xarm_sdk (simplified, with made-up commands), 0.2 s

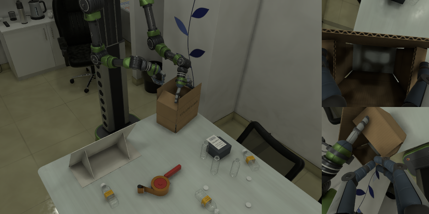R 521 -16 1101, 26 44 -86, -50 -70 -51, 0, tips 0 -8 146, 12 5 147, -12 8 147. L 646 95 989, 33 7 -94, 12 -99 -3, 126, tips 0 103 127, 12 -101 129, -12 -104 127. Base. Camera 1639 -1123 2131, -56 55 -62, 69 72 2
right.set_servo_cartesian([520.6, -16.2, 1100.7, -149.5, 2.0, -34.3])
right.set_gripper_position(0)
right.move_thumb(0.0, -8.0, 145.7)
right.move_index(11.5, 5.3, 147.2)
right.move_middle(-11.5, 7.5, 146.8)
left.set_servo_cartesian([646.4, 94.6, 988.7, -178.2, -19.8, 6.0])
left.set_gripper_position(850)
left.move_thumb(0.0, 102.6, 127.0)
left.move_index(11.5, -100.9, 129.5)
left.move_middle(-11.5, -104.0, 127.3)
base.move(0.0, 0.0, 0.0)

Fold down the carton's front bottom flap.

right.set_servo_cartesian([512.3, -19.3, 1100.3, -148.9, 2.5, -37.7])
right.move_thumb(0.0, 3.0, 139.7)
right.move_index(11.5, -4.7, 142.2)
right.move_middle(-11.5, -1.5, 142.8)
left.set_servo_cartesian([645.7, 94.5, 962.1, -178.2, -19.9, 6.0])
left.move_thumb(0.0, 102.7, 126.1)
left.move_index(11.5, -102.1, 128.4)
left.move_middle(-11.5, -102.8, 127.8)
base.move(0.0, -0.1, 0.0)
